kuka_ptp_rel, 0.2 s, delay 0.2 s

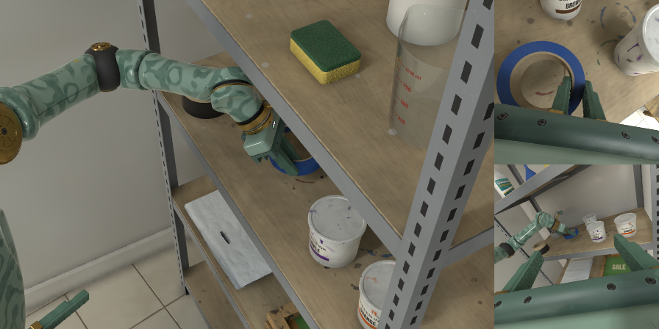R joints 53 44 -42 142 65 -45 -135, 399 -12 1203, 42 91 -7, 89 -42 -18, 110. L joints 32 71 -16 101 -140 83 -4, 530 489 1022, 57 3 -82, 5 -100 0, 19. Torso joints 343. Camera 700 -371 2036, -19 62 -76, 96 28 -1

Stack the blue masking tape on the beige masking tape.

R: PTP_REL {A1 -0.29, A2 -0.06, A3 -0.07, A4 -0.07, A5 -0.20, A6 0.09, A7 -0.19}
L: PTP_REL {A1 1.02, A2 12.72, A3 -10.66, A4 1.62, A5 12.63, A6 -14.83, A7 7.79}
L: GRIP(0.1)
SET_torso({t1 1.4})
